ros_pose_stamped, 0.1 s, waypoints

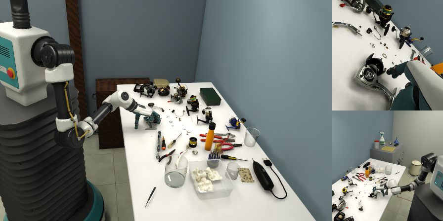R 376 -376 22, 9 -19 -98, 76 -62 19, 96, tips 16 -15 122, 24 103 125, 6 104 125, -10 40 66, -21 39 60. Camera -636 -1075 877, 73 43 -53, 54 -84 8
pose: {position: {x: 0.3755, y: -0.3756, z: 0.0217}, orientation: {x: 0.901, y: 0.421, z: -0.001, w: 0.106}}
gripper: {position: 0.0960}
thumb: {thumb_x: 0.0162, thumb_y: -0.0146, thumb_z: 0.1220}
index: {index_x: 0.0238, index_y: 0.1033, index_z: 0.1252}
middle: {middle_x: 0.0061, middle_y: 0.1039, middle_z: 0.1251}
ring: {ring_x: -0.0097, ring_y: 0.0400, ring_z: 0.0661}
little: {little_x: -0.0212, little_y: 0.0387, little_z: 0.0595}

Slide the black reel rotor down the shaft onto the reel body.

pose: {position: {x: 0.3783, y: -0.3799, z: 0.0317}, orientation: {x: 0.901, y: 0.419, z: 0.005, w: 0.116}}
gripper: {position: 0.0879}
thumb: {thumb_x: 0.0194, thumb_y: 0.0014, thumb_z: 0.1257}
index: {index_x: 0.0239, index_y: 0.1055, index_z: 0.1240}
middle: {middle_x: 0.0062, middle_y: 0.1041, middle_z: 0.1251}
ring: {ring_x: -0.0097, ring_y: 0.0400, ring_z: 0.0657}
little: {little_x: -0.0218, little_y: 0.0395, little_z: 0.0587}
